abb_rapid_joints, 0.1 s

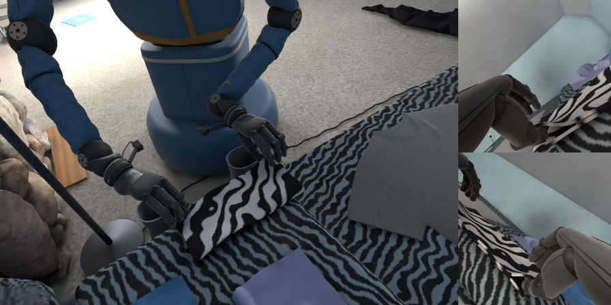R joints 75 0 -103 39 -150 -26 -151, 638 131 332, 21 55 -81, 29 76 59, 31, tips 17 23 123, 26 70 125, 6 70 124, -15 70 121. L joints 9 14 -36 87 -86 -86 116, 465 310 333, 48 57 -67, -43 -51 -74, 33, tips 17 -21 124, 26 -70 125, 6 -70 124, -15 -70 121. Torso joints 16. Camera 923 374 826, -67 -24 -70, -22 97 -12
T_ROB_R: MoveAbsJ [74.5,-0.4,-103.4,38.6,-149.6,-26.4,-151.1], vmax, fine, tool0;
T_ROB_R: g_MoveTo 30.6;
T_ROB_R: Set_thumb [16.9,23.1,123.4];
T_ROB_R: Set_index [25.6,70.1,124.8];
T_ROB_R: Set_middle [5.6,70.3,124.4];
T_ROB_R: Set_ring [-14.7,70.4,120.6];
T_ROB_L: MoveAbsJ [8.9,14.3,-35.9,87.0,-86.2,-86.3,115.9], vmax, fine, tool0;
T_ROB_L: g_MoveTo 32.6;
T_ROB_L: Set_thumb [17.0,-21.1,123.6];
T_ROB_L: Set_index [25.6,-70.2,124.7];
T_ROB_L: Set_middle [5.6,-70.1,124.3];
T_ROB_L: Set_ring [-14.7,-70.5,121.0];
Set_torso [16.3];

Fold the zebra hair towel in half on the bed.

T_ROB_R: MoveAbsJ [74.5,2.3,-102.4,42.8,-149.4,-25.0,-152.6], vmax, fine, tool0;
T_ROB_R: g_MoveTo 31.1;
T_ROB_R: Set_thumb [17.1,22.2,123.6];
T_ROB_R: Set_index [25.4,70.4,125.0];
T_ROB_R: Set_middle [5.6,70.4,124.4];
T_ROB_R: Set_ring [-14.9,70.5,120.5];
T_ROB_L: MoveAbsJ [8.2,13.9,-36.4,87.6,-87.0,-87.1,115.5], vmax, fine, tool0;
T_ROB_L: g_MoveTo 30.5;
T_ROB_L: Set_thumb [16.6,-22.5,123.6];
T_ROB_L: Set_index [25.4,-70.2,124.7];
T_ROB_L: Set_middle [5.6,-70.3,124.3];
T_ROB_L: Set_ring [-14.9,-70.5,120.5];
